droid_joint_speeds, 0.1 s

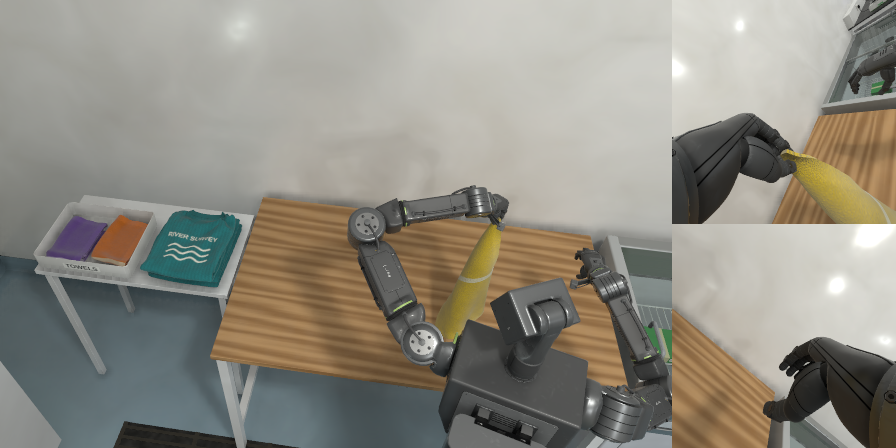R joints 46 36 -39 108 27 -62 33, 627 -142 382, 43 12 -90, 86 24 44, 44, tips 12 11 104, 17 68 106, 3 68 105, -10 68 102, -23 70 92. L joints 120 51 -101 110 78 -55 46, 559 130 531, 22 -9 -97, -90 37 -24, 1, tips 12 -32 105, 18 -48 106, 3 -43 105, -11 -40 103, -23 -42 92. Torso joints 881. Base. Camera -656 157 1651, 65 25 -72, 39 -92 3

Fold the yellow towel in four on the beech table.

[-0.01, 0.00, 0.00, 0.09, -0.04, -0.06, 0.04, 0.45, 0.000, 0.000, 0.000, 0.000, 0.000, 0.000, 0.000, 0.000, 0.000, 0.000, 0.000, 0.000, 0.000, 0.000, 0.000, 0.03, 0.07, 0.01, 0.08, 0.00, -0.02, 0.01, 1.00, 0.000, 0.000, 0.000, 0.000, 0.000, 0.000, 0.000, 0.000, 0.000, 0.000, 0.000, 0.000, 0.000, 0.000, 0.000, 0.000, -0.034, 0.116, 0.07]
